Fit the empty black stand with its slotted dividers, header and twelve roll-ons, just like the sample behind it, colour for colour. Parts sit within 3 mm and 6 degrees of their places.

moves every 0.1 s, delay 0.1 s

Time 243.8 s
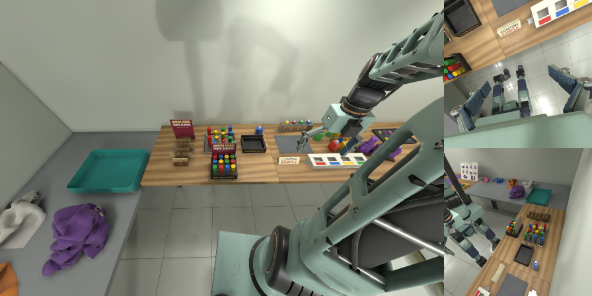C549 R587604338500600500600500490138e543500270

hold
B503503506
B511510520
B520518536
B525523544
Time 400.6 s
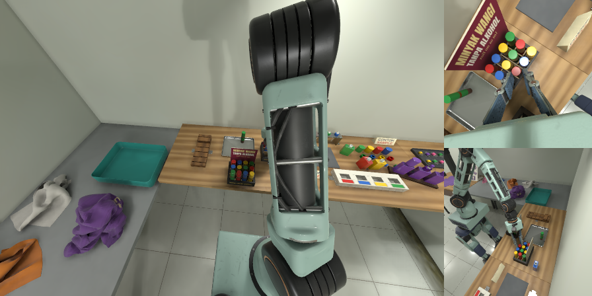C549 R564646375526594522568499427026e520515307

R493482498
R488484503500501500505
R481489512
R473494521499501501500
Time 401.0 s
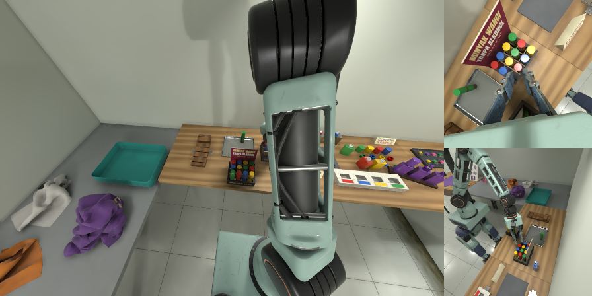C549 R559639376525594522567499426028e517512302

R468497528499501501500
R465498532500501501500
R463500533500502501500
R463501533500502501500e479520516
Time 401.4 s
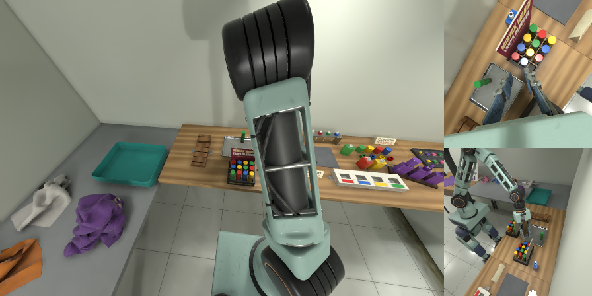C549 R545637388525595521566499425031e509518307

R463501533500501501500e480521516
R467501530500501501500
R472501527
R480503520
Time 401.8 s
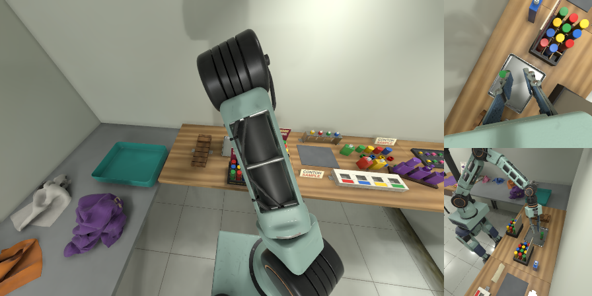C549 R532638400524595519564499423031e503525312

R489505512
R495505507501500501500
hold
hold
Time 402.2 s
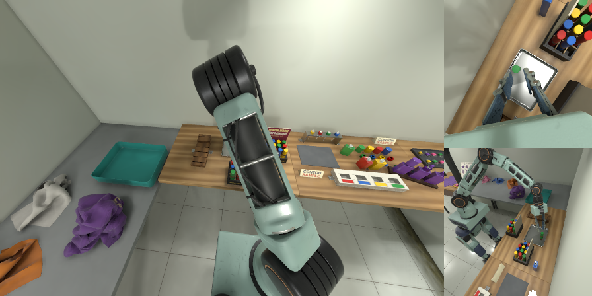C549 R526640406524595519564499423031e501530316

hold
R501507501
R502514503
R504516503
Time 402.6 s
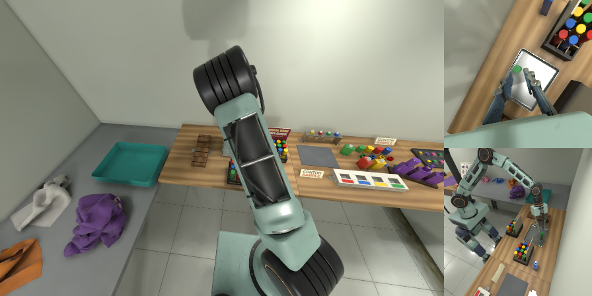C549 R526641406524595520564500423031e501531317

R504514503
R503510502
R501506501
hold
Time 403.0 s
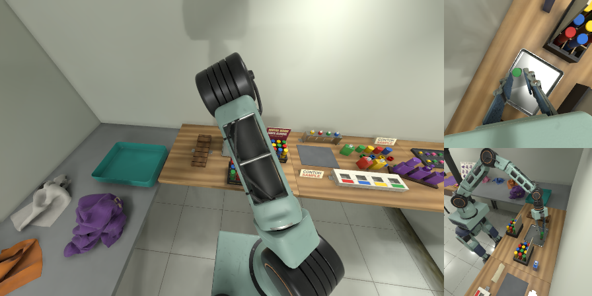C549 R527647407524595520564500423031e501534320

R500500500
R500500500500500500484
hold
hold
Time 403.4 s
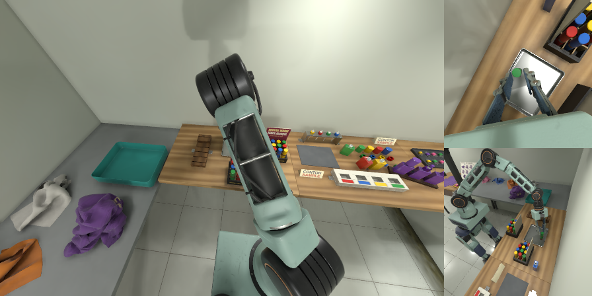C549 R527647407524595520564500423029e501534320

hold
R500499500
R500492500
R501483500
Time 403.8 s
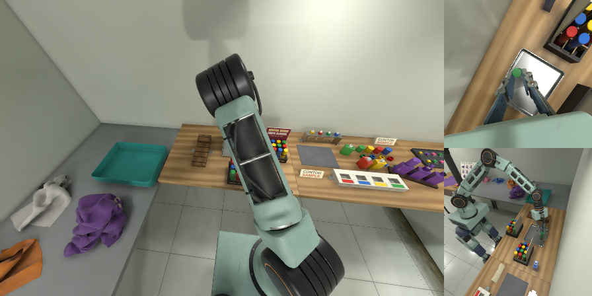C549 R527647407524595520564500423021e501534320

R503473497
R506468493
R512471483
R519477473500500499500
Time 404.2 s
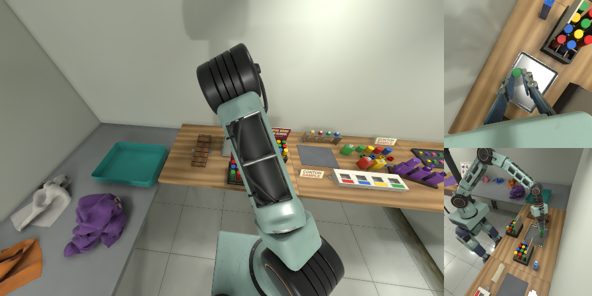C549 R529635405523595520564501423021e504526313

R527485465
R530492459500501499500
R533498457
R533501458
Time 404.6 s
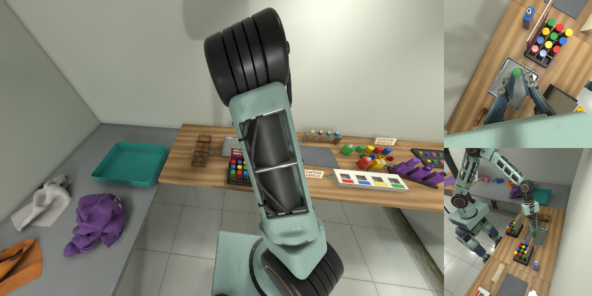C549 R541630390524595521564501423021e510515301

R532506464500500499500
R529509473
R522510485
R514510496
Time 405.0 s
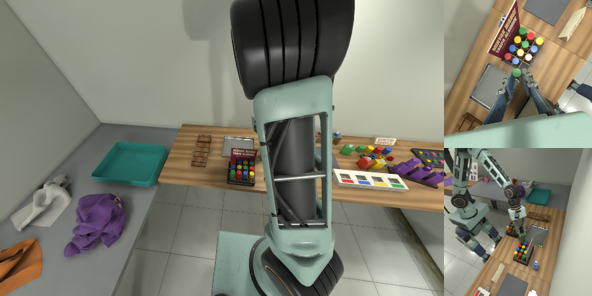C549 R553632377525594522564501423021e515510297

R506507500
hold
hold
hold
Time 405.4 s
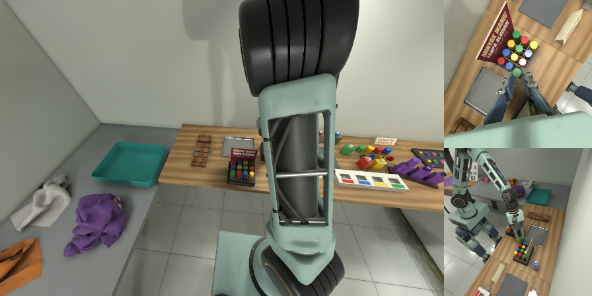C549 R556635376525594521564500423021e516511298

R500502501
R501505502
R501507502
R501508501
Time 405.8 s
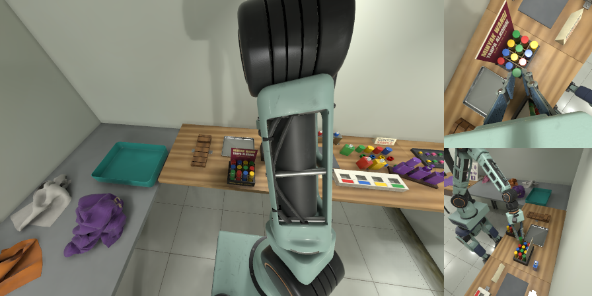C549 R556636376525594521564500423021e516512300

R500510500
R500512499
R500513500500500499500
R500514500
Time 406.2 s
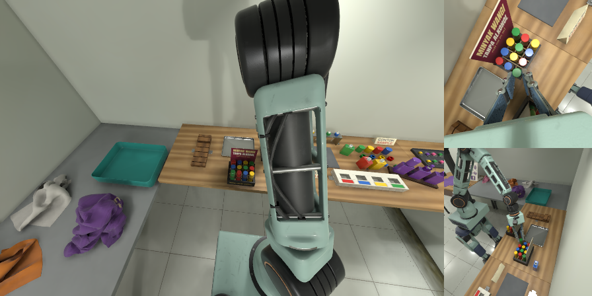C549 R557641376526594521564500423021e515514303

R499513500500500500500
R500510500
R500507500
R500505500
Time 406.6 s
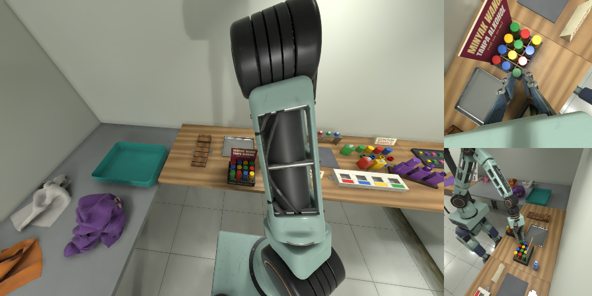C549 R556645376526594521564500423021e515516306

hold
hold
R500502499499500500510
R500502499499500500505
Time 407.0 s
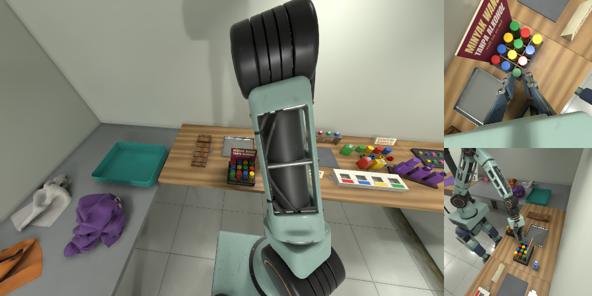C549 R557646376526594521564500423021e515516306

R500501500500500500500
hold
R499495499
R496487497
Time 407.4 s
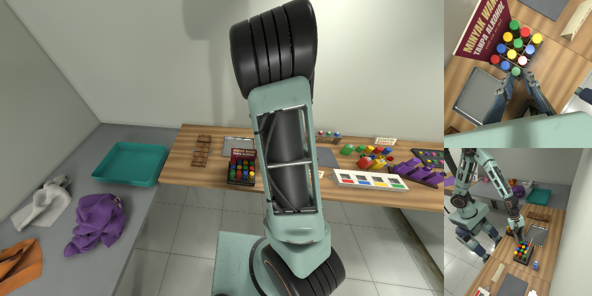C549 R556647376526594521564500423026e515516307

R491476494500500500534
R486466489
R481463485
R477465482
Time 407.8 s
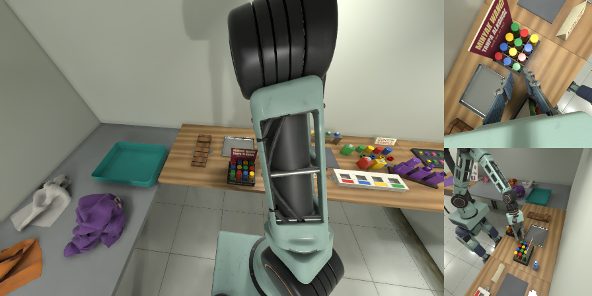C549 R552635372526594521564500423038e514509293

R479472483
R485481488
R492489493
hold
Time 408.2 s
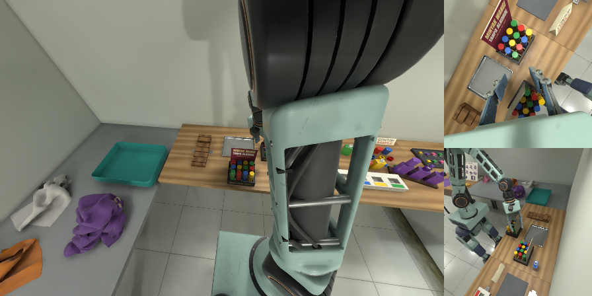C549 R545625367526594522564500423060e515505283

hold
hold
hold
R499500500
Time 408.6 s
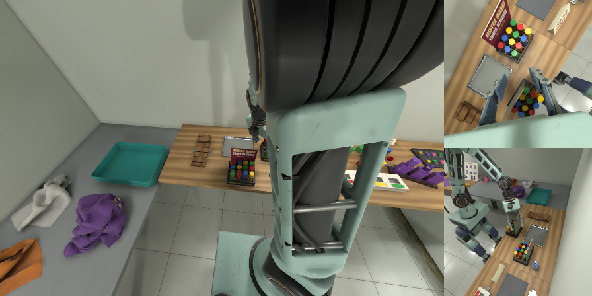C549 R544624366526594521564499423060e515504282

hold
hold
hold
hold
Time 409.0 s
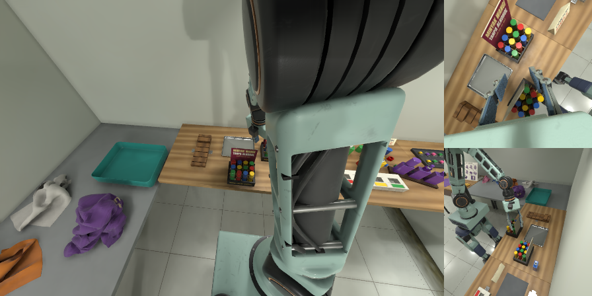C549 R544624366526594521564499423060e515504282

hold
hold
hold
hold
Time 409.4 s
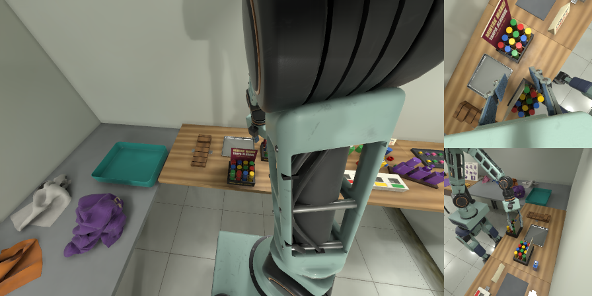C549 R544624366526594521564499423060e515504282

hold
hold
hold
hold
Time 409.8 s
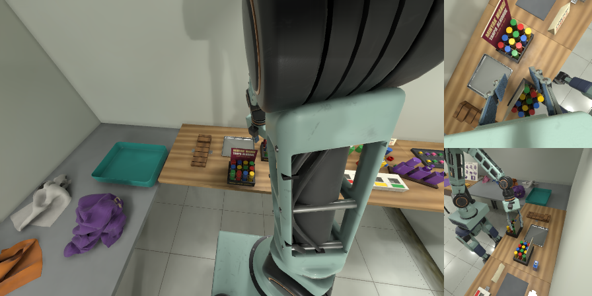C549 R544624366526594521564499423060e515504282

done
